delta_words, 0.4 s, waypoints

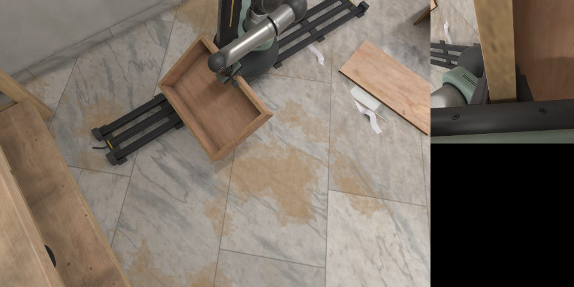R 126 1058 696, 43 85 30, -70 52 -49, 23. Base. Camera 1586, 2 95 32, 100 -3 0

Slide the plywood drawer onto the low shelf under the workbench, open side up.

R left 2 up 6 near 2 tipnear 2 tipleft 4 close 23 B398445499
